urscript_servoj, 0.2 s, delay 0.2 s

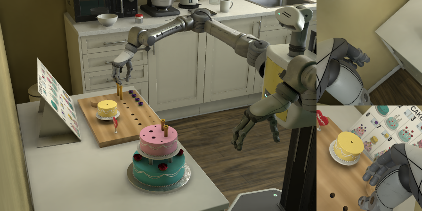R joints 85 83 -85 94 101 -45 3, 707 -438 164, 0 1 -100, 91 41 0, 29, tips 15 28 134, 26 74 135, 7 73 135, -11 44 71. L joints 83 119 -64 103 -71 69 -172, 463 499 344, 1 0 -100, -100 0 -1, 104, tips 9 10 133, 25 -112 135, 6 -113 135, -11 -113 131. Torso joints 582. Base. Camera 956 1390 947, -20 -87 -45, -97 23 -1
servoj([1.4781, 1.4542, -1.4869, 1.6387, 1.7695, -0.7847, 0.0588]) # right
rq_move(183) # right
set_thumb([0.015, 0.028, 0.134]) # right
set_index([0.026, 0.074, 0.135]) # right
set_middle([0.007, 0.073, 0.135]) # right
set_ring([-0.011, 0.044, 0.071]) # right
servoj([1.4437, 2.0800, -1.1248, 1.7954, -1.2404, 1.2036, -3.0092]) # left
rq_move(0) # left
set_thumb([0.009, 0.010, 0.133]) # left
set_index([0.025, -0.112, 0.135]) # left
set_middle([0.006, -0.113, 0.135]) # left
set_ring([-0.011, -0.113, 0.131]) # left
set_torso([0.582])
set_base([0.000, 0.000, 0.0000])

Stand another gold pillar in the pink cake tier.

servoj([1.4080, 1.4289, -1.4582, 1.3507, 1.9889, -0.8305, -0.3050]) # right
rq_move(181) # right
set_index([0.026, 0.074, 0.136]) # right
servoj([1.4437, 2.0794, -1.1243, 1.7947, -1.2407, 1.2048, -3.0094]) # left
set_base([0.000, 0.000, 0.0002])
